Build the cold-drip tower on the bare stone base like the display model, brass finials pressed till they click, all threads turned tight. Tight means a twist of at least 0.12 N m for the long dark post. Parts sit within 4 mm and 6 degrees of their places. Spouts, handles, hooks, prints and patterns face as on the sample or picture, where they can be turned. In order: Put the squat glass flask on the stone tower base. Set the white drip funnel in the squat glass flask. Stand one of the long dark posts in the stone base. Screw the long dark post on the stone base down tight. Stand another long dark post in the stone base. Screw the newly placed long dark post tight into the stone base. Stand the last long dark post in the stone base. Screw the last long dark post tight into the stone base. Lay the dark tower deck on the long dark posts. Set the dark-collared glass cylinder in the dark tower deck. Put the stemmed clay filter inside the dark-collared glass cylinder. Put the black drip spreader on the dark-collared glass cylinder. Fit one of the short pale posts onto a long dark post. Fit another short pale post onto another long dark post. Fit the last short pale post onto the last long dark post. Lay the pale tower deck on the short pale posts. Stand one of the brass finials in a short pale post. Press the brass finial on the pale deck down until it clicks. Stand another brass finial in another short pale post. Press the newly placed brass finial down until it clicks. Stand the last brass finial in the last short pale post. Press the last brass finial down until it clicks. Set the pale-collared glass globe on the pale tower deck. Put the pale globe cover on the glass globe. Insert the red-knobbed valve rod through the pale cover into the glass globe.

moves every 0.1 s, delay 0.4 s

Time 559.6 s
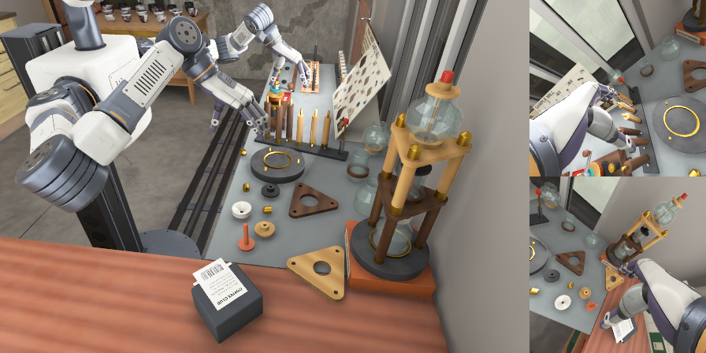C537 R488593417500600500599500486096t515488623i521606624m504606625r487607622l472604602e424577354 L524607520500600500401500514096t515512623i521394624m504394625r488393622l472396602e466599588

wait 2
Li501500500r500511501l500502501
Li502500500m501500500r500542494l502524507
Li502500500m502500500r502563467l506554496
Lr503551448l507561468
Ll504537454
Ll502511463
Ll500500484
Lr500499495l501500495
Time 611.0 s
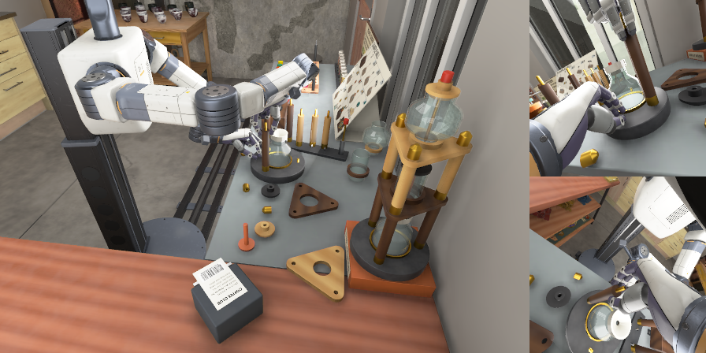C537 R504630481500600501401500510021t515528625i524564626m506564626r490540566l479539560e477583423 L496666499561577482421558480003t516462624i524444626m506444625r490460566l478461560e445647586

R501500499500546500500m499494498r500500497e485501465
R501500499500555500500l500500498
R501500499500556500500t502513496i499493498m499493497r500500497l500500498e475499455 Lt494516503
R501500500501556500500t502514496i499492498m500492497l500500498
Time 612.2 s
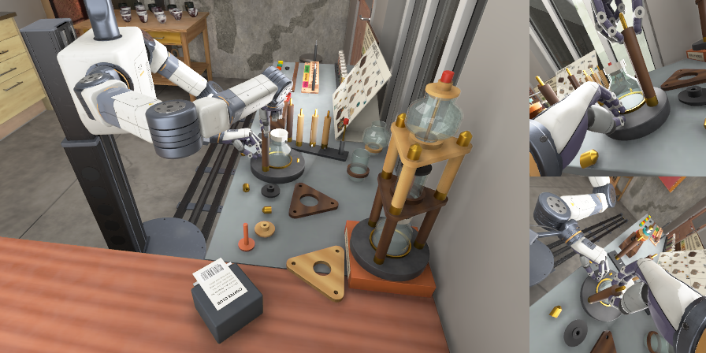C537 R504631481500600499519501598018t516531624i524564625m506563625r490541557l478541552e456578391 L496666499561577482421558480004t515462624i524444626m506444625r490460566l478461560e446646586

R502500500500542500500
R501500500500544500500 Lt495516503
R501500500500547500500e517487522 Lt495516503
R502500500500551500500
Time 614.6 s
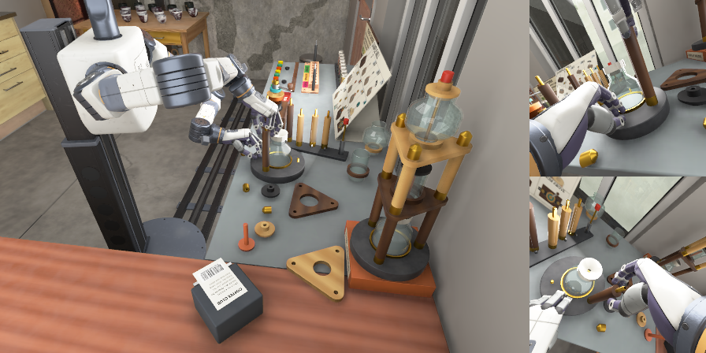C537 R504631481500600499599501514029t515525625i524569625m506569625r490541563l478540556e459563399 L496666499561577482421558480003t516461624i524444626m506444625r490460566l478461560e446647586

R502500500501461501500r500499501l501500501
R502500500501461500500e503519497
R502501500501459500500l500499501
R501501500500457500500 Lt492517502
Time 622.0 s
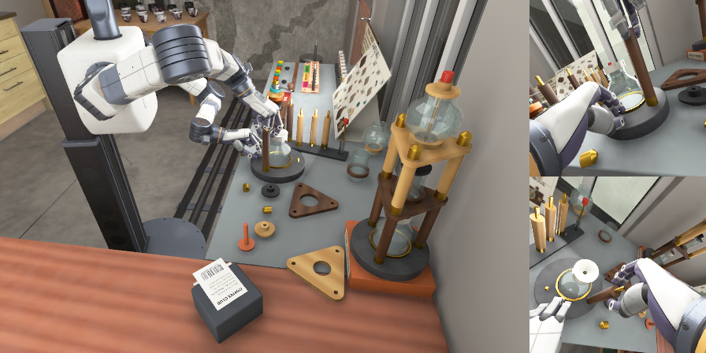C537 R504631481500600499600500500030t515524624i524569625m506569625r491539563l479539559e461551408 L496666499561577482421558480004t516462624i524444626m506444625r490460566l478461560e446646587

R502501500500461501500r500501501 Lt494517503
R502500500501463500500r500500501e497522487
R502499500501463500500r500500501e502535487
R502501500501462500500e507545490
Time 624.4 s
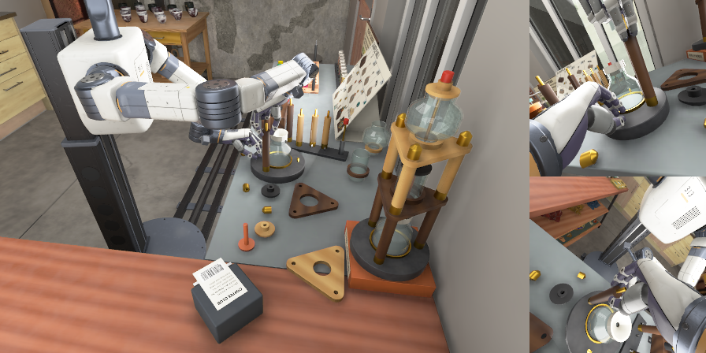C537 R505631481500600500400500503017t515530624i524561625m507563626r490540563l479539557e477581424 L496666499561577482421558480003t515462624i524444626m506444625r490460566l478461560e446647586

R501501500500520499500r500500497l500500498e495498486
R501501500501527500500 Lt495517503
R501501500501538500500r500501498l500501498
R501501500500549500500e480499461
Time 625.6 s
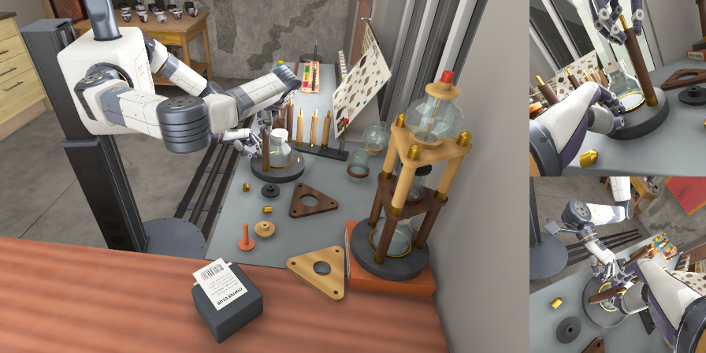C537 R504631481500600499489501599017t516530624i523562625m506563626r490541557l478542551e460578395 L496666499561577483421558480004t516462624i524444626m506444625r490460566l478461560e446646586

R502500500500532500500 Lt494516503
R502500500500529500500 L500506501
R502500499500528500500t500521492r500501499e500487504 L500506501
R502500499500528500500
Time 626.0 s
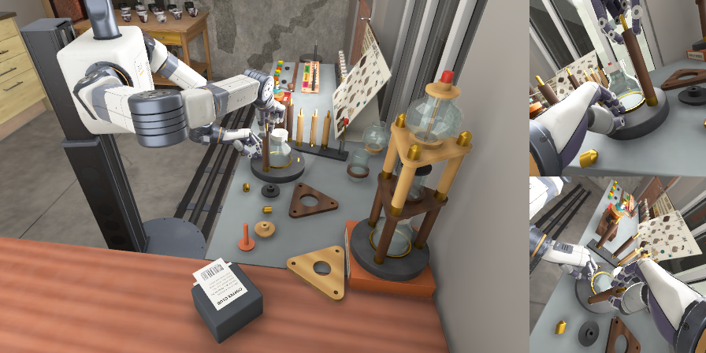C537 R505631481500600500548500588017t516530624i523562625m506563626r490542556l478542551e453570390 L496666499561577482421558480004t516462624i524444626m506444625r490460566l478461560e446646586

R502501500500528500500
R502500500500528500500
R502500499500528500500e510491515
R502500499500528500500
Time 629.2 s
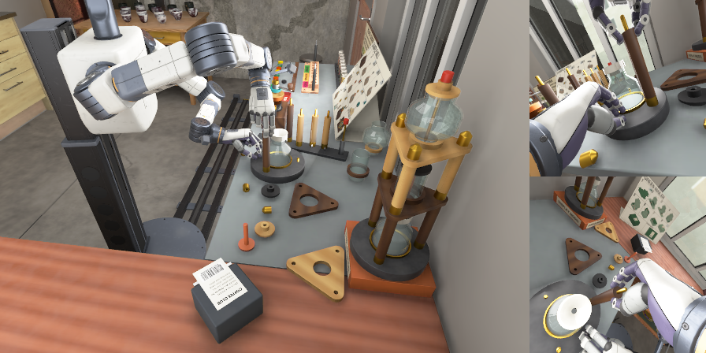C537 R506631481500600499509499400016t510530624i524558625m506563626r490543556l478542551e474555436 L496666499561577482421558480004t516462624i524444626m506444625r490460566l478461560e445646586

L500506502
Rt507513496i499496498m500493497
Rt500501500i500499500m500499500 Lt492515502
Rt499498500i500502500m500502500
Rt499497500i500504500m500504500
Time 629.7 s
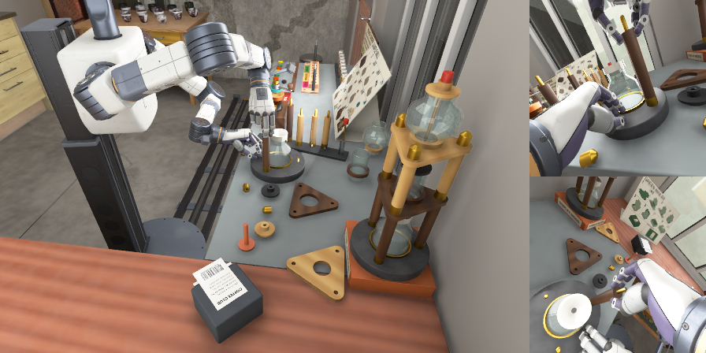C537 R506631481501600499511499401018t511529624i524559625m506564626r490543556l478542551e474555436 L496666499561577482421558480003t516462624i524444626m506444625r490460566l478461560e445646586

Rt501493500i500511500m500509500r500499502l500499501
Rt503493500i500511500m500507500r500499504l500499503
Rt504496500l500499503
Rt503500500i499503500m500500499r500499506l501499506
R501498500
R501491500r500500503l500500503e495487503
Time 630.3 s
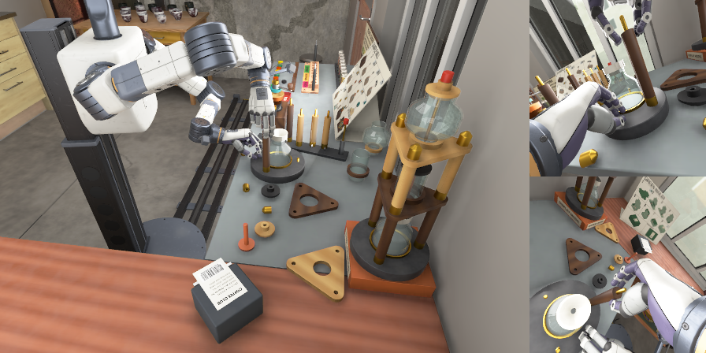C537 R505631481501600499510499401033t512522624i524569625m506571626r490542558l478541552e474554436 L496666499561577482421558480003t516462624i524444626m506444625r490460566l478461560e445646586

R501481500r500500502l500500502e491479505
R501471501r500500502e489477502 Lt493516502
R501464501500496500500e488480496
R501461502500487500500r500499501l500499501e485478492
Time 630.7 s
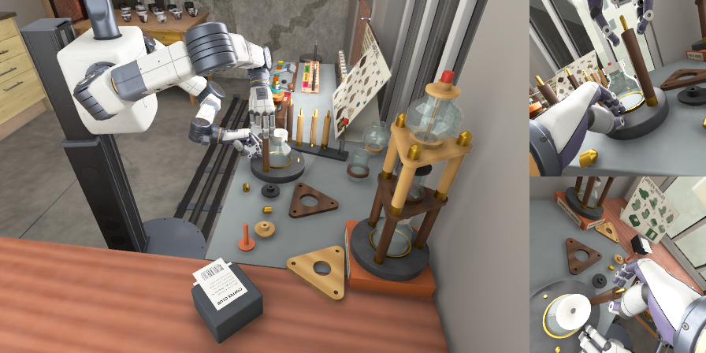C537 R506630481501600499510499401035t514522624i524572625m506571625r490541563l479540558e473553436 L496666499561577482421558480003t516462624i524444626m506444625r490460566l478461560e445646586

R502462505500478500500t501498500i500502500m500503500r500499501e483476492
R505463511500470500500e483477493
R509467520500467500500
R512473529500466500500t500499500
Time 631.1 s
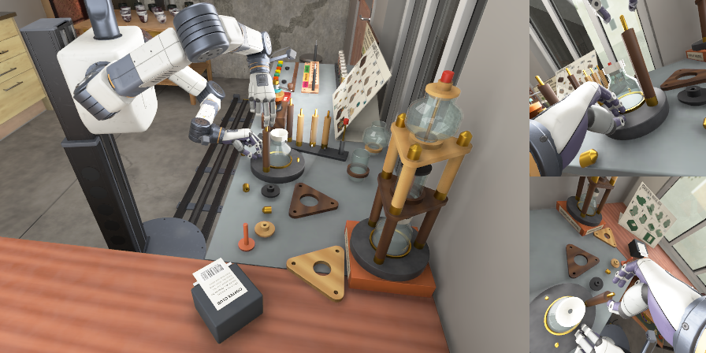C537 R506614481501600499522499402035t514522624i523572625m506571625r490540565l478539560e468544436 L496666499561577482421558480003t516462624i524444626m506444625r490460566l478461560e445647586

R515480536500465500500
R518488542500465500500 L500506502
R518496544500466500500e506505512
R519503546501466500500e508508513
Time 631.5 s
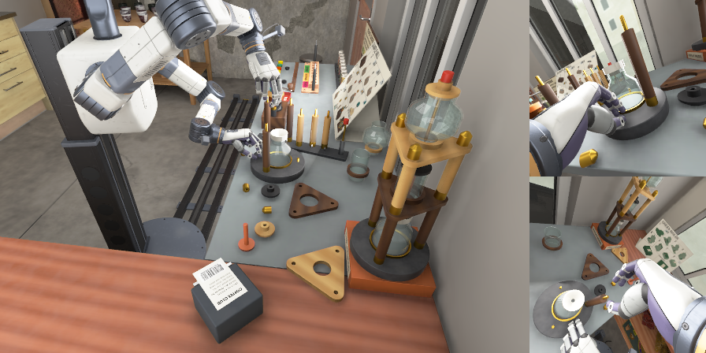C537 R509603488501600500557499418039t515520624i524574625m506574625r490540566l478539560e463537434 L496666499561577482421558480004t516462624i524444626m506444625r490460566l478461560e445646586

R519508546501465500500e510512512 Lt493515503
R519512545500465500500e513516512
R518516544500466500500e514520511
R518520543501465500500e516523511
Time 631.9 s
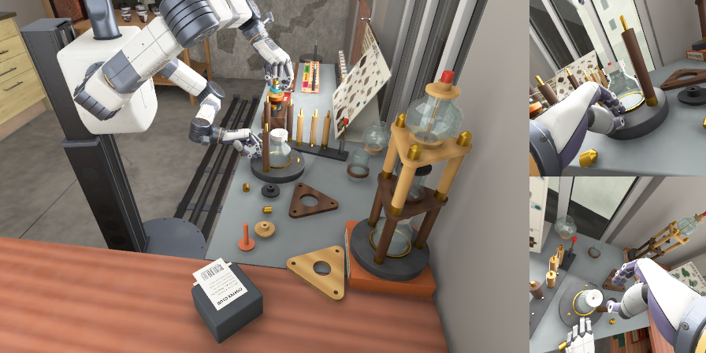C537 R515600505501600500589499454039t515520624i524574625m506574625r490540566l478539560e465539439 L496666499561577482421558480003t516462624i524444626m506444625r490460566l478461560e445647586

R517524541501465501500e516527509
R516526537501465500500e516529508
R513529531501466500500e515532506
R510530524501466500500e513533500 Lt493516502
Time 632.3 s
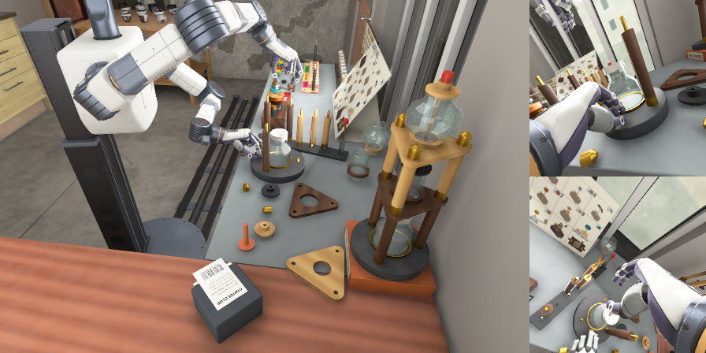C537 R523606525500600500600500507039t515520624i524574625m506574625r490540566l478539560e471546444 L496666499561577482421558480003t516462625i524444626m506444625r490460566l478461560e445647586

R507528515501472500500
R504522507501483500500
R501515502501493500500
Lt493517502
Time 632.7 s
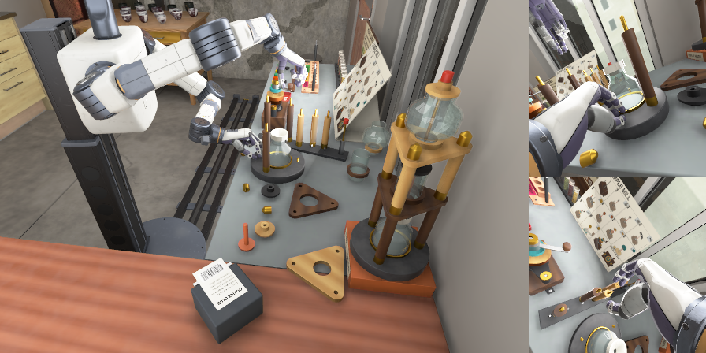C537 R528615536500600500588500547039t515520624i524574625m506574625r490540566l478539560e477558446 L496666499561577482421558480003t516461624i524444626m506444625r490460566l478461560e445647586

hold
R501501500
L500505502t493517502
hold
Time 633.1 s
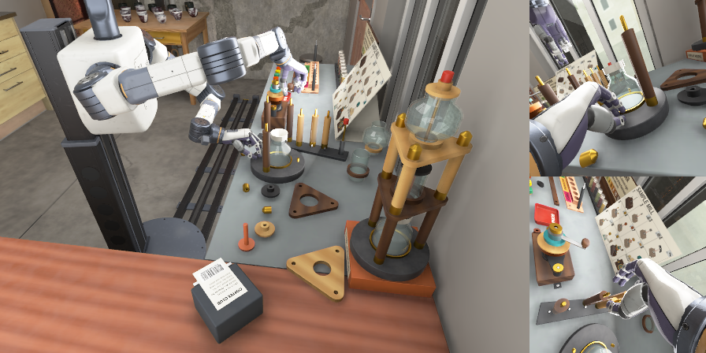C537 R528621537500600501580499560039t515520624i524574625m506574625r490540566l478539560e478564445 L496666499561577482421558480003t516462624i524444626m506444625r490460566l478461560e445647586

L500506502
hold
R501501501
Lt493516502
hold
R501501500
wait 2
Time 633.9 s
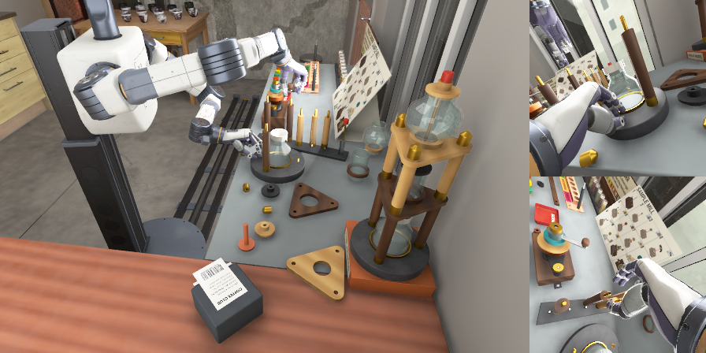C537 R528621537500600501580499560039t515520624i524574625m506574625r490540566l478539560e479564445 L496666499561577482421558480004t516462624i524444626m506444625r490460566l478461560e445647586

R501504500
R501509500
R500517500499500500500
R500522501 Lt493515503
R500524501
R501522501t500505500i500496500m500496500e502508502
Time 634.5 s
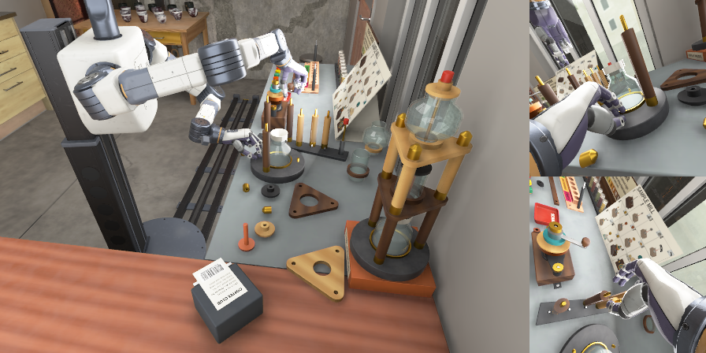C537 R529624537500600501580499560039t515520624i524574625m506574625r490540566l478539560e479565445 L496666499561577482421558480004t516462624i524444626m506444625r490460566l478461560e445647586

R501518500m500495500e501504501
R501514500i500496500
R501508500t500504500i500496500m500495500
R500504500i500496500m500495500
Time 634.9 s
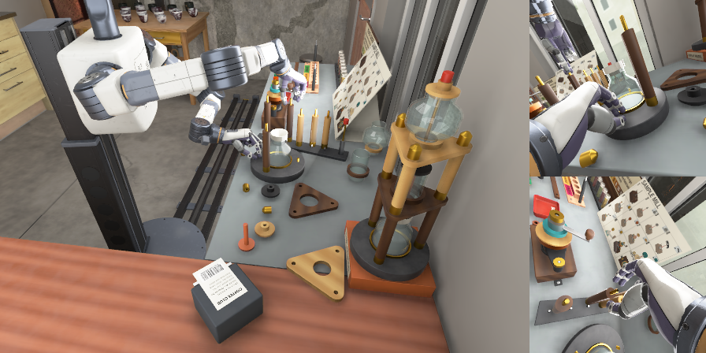C537 R528631537500600500580500560038t515521624i524573625m506573625r490540566l478539560e480568446 L496666499561577482421558480003t516462624i524444626m506444625r490460566l478461560e445647586

Rt500503500i500496500m500495500 Lt493516502
Rt500504500i500496500m500495500
Ri500496500m500495500
Rt500501500i500496500m500495500
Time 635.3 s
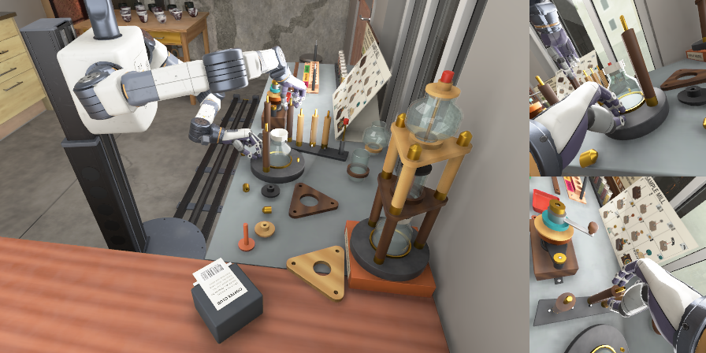C537 R528635537500600500580500560025t515527624i524567625m506566625r490540566l478539560e480570446 L496666499561577482421558480003t516462624i524444626m506444625r490460566l478461560e445646586

Rt500502500i500499500m500499500
Rt500508498i500499499m500498498r500500499l501501499
Rt501513497i499497499m500496498r500500497l501500497
R501498500t501514496i499495498m500494497
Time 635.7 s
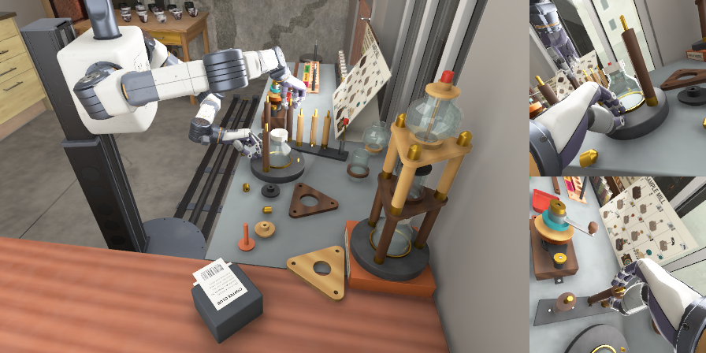C537 R528635537500600500580500560020t515528625i524563625m506562626r490540566l478539560e480570446 L496666499561577482421558480003t516462624i524444626m506444625r490460566l478461560e445646586

R501491501i499493498m500493497r500500497l501500497
R501482499500497500500r500500497l501500497
R500472497500490500500
R498465489500482501500r500500497l500500498
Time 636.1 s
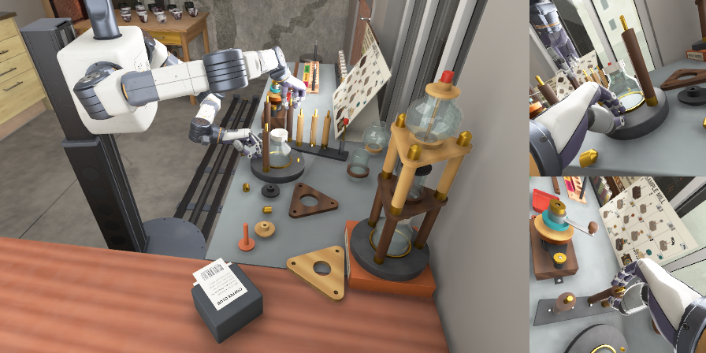C537 R528635537500600500580500560018t516530624i524564625m506563625r490540564l479539557e480569446 L496666499561577482421558480003t516462624i524444626m506444625r490460566l478461560e445646586

R494464477500473501500
R493469464500469500500r500501497l500500498
R494474456501466500500
R498480453500466500500e494514466
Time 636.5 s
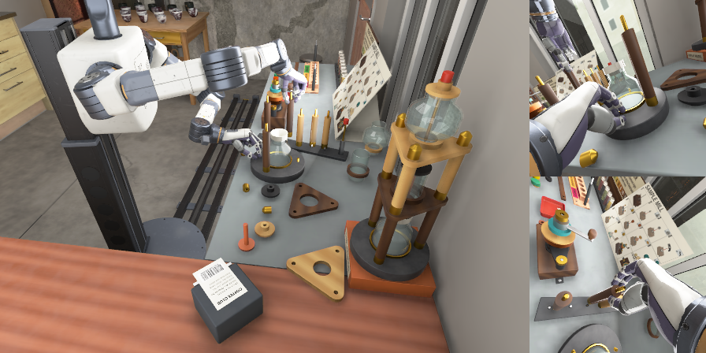C537 R528623534500600500569500572018t516530624i524564625m507563625r491540560l479539554e479567442 L496666499561577482421558480003t516462624i524444626m506444625r490460566l478461560e445646586

R505486453500467501500r499501499l500501499
R514493458500468501500
R524503464500468501500
R526513470500468500500r500501499l500501499 Lt493517502
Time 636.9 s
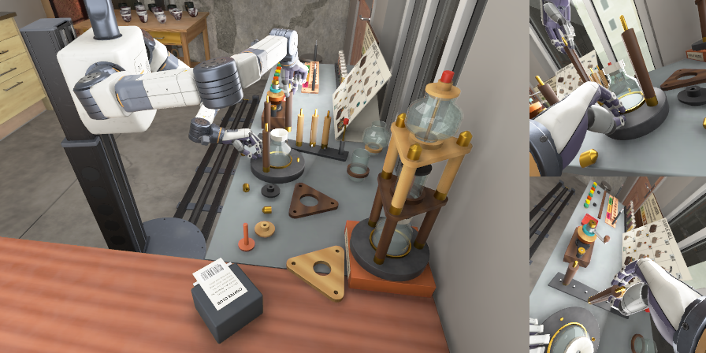C537 R526613517500600500529500596018t516530624i524564625m507563625r491541558l479539553e477572426 L496666499561577482421558480003t516462624i524444626m506444625r490460566l478461560e445646586

R519520473500469500500
R509522474499473500500
R500521478499481500500r500502499l500501499e502508505
R497520484499489500500 Lt493516502
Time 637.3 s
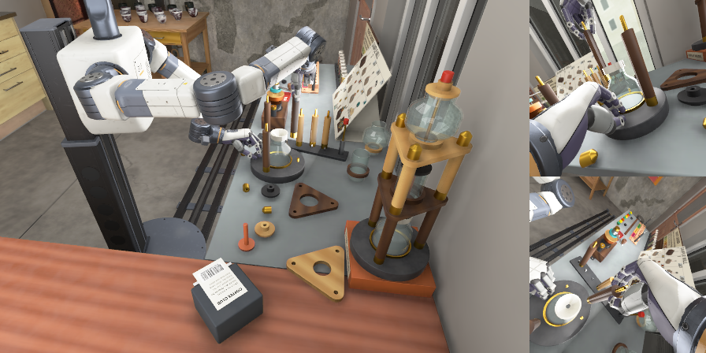C537 R534615503500600501486499599018t516530624i524564625m507563625r490542557l478541552e478579428 L496666499561577482421558480003t516462624i524444626m506444625r490460566l478461560e445646586

R498516493
R500511498
R501505501
R500501501500500500500
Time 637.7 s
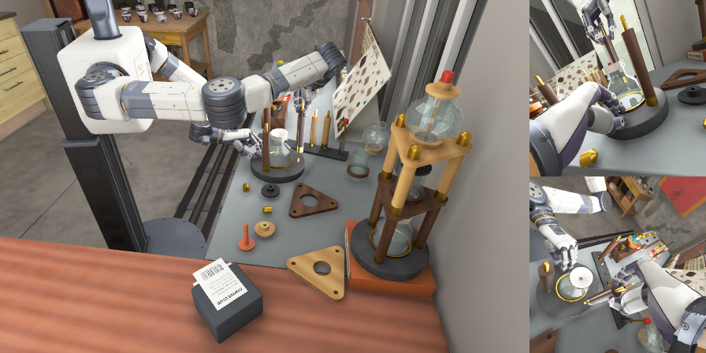C537 R534623495500600500463500593018t516530624i524564625m507563625r490543556l478542551e480584431 L496666499561577482421558480004t516462624i524444626m506444625r490460566l478461560e445647586

hold
hold
R501500500 Lt493515503
R501502500
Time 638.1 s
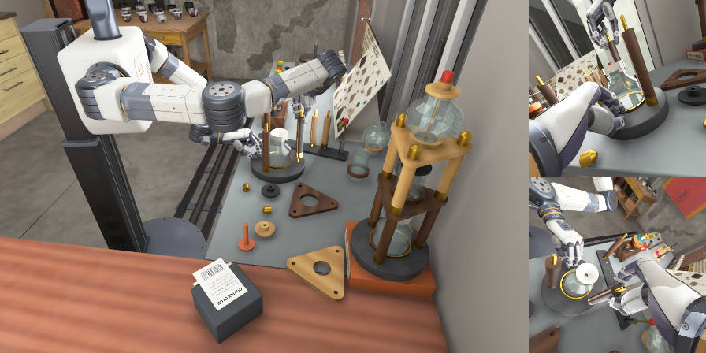C537 R534625495500600500463500593018t516530624i524564625m507563625r490544556l478542550e479585430 L496666499561577482421558480004t516462623i524444626m506444625r490460566l478461560e445647586

R500504500
R500505501
R500505501
R501506501
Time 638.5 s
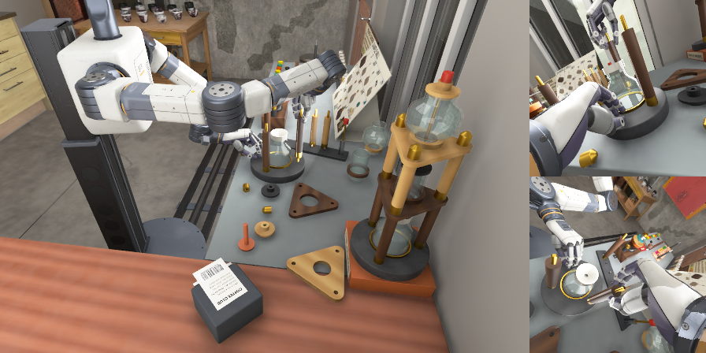C537 R534626494500600500463500593018t516530624i524564625m507563625r490544556l478542550e479586430 L496666499561577482421558480004t516462624i524444626m506444625r490460566l478461560e445647586

R501506500
R501506500
R500506500
R500505500
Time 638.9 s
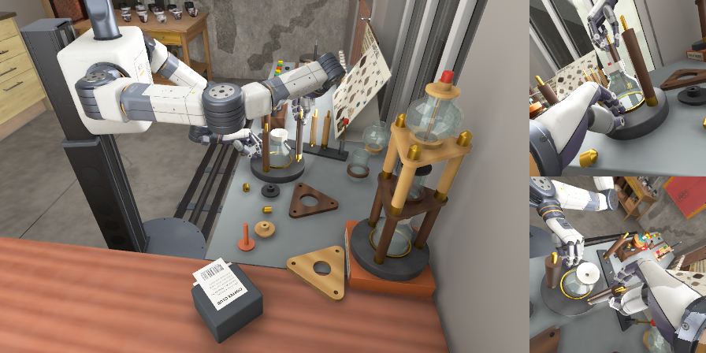C537 R534628495500600500463500593018t516530624i524564625m507563625r490544556l478542550e479587430 L496666499561577482421558480003t516462624i524444626m506444625r490460566l478461560e445647586

R501503500
R501502500
hold
hold
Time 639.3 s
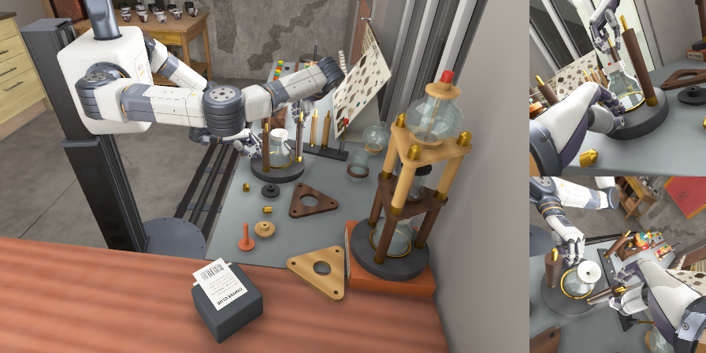C537 R534630495500600500463500593018t516530624i524564625m507563625r490544556l478542550e479588430 L496666499561577482421558480003t516462624i524444626m506444625r490460566l478461560e445647586

R501502500500521500500t501515495i499492498m499492497e494498477
R501501500499541500500t501516495
R500500499500552500500t501517495 Lt492515502
R501500500501552500500e482483461
R501500501501548500500e485472473
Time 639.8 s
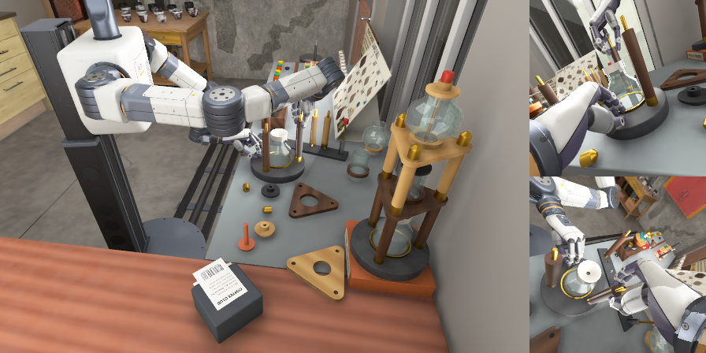C537 R534630495500600500471500596018t516530624i524563625m506562625r490544556l478542550e479588427 L496666499561577482421558480003t516462624i524444626m506444625r490460566l478461560e445647586

R501500501500544500500
R501500501500542500500
R501500501500542500500e495470501 Lt494516503
R501500501500542500500
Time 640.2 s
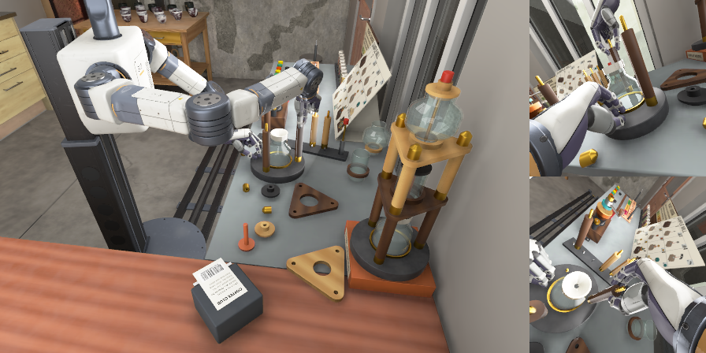C537 R534630494499600500546501589017t516530624i524563625m506562625r490544556l478542550e472581412 L496666499561577482421558480003t515461624i524444626m506444625r490460566l478461560e445647586

R501500501500544500500e502474516
R501501501500547500500
R502501500500550500500e510483533
R502501500500553500500 Lt495517502
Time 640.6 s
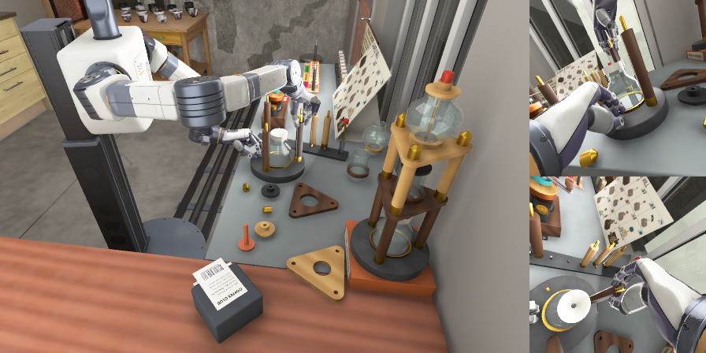C537 R534630495499600500583501556017t516530624i524563625m506562625r490544556l478542550e470570412 L496666499561577482421558480003t515461624i524444626m506444625r490460566l478461560e445647586

R502500500499554500500
R502501501499554500500e513496550
R502501501499555501500
R502500500500555501500 Lt496517503
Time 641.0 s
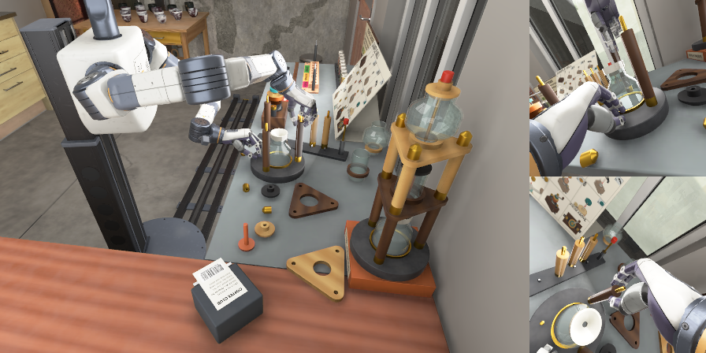C537 R534630495500600501600500492017t515530624i524563625m506562625r490544556l478542550e473563423 L496666499561577483421558480003t515461624i524444626m506444625r490460566l478461560e445646586

R502501500500555501500t502509498i499496499m500496499e509512549
R502501500499555501500t501500500i500501500m500499500 Lt496518503
R501501500499544501500t501498500i500503500m500502500
R500502501500524501500t501497500i500505500m500504500
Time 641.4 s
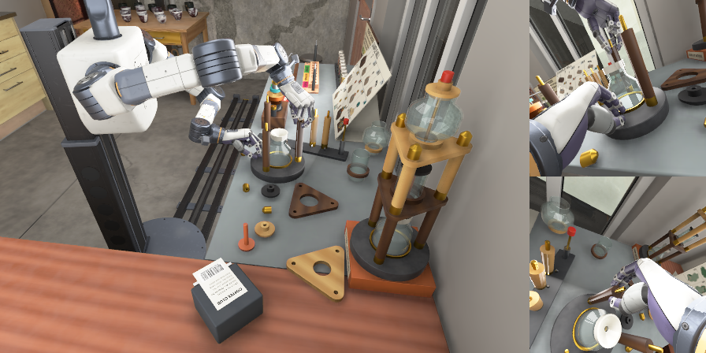C537 R534630495500600501568500426017t514529624i524562625m506562625r490544556l478542550e478564441 L496666499561577483421558480003t515461624i524444626m506444625r490460566l478461560e445647586

R500502500500496501500t501497499i500505500m500504499
R500501500500469501500t500497500e497487477
R500500500500452501500t500499500m500503500r500498502l500499502
R499500500501445500500i500501500r500499504l500499503e492483453
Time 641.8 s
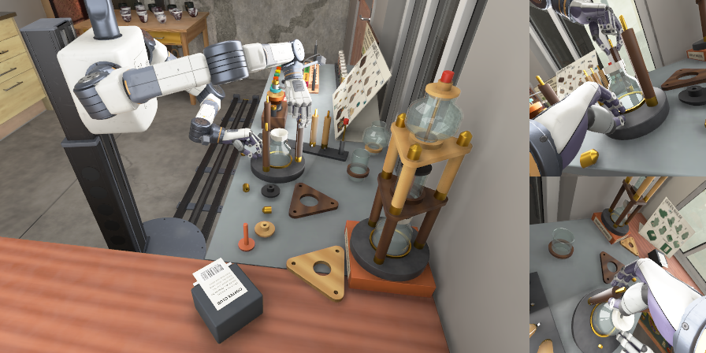C537 R534630495500600500517500401024t514526624i524566625m506565625r490544556l478542550e480569455 L496666500561577483421558480003t515461624i524444626m506444625r490460566l478461560e445646586

R499501500501445500500r500498507l501498506
R500500500501445500500m501501500l500499504
R500500500500445500500i500501500r500500504l500500502e488502450 Lt497519503
R501500499500444500500r500500502l500500502
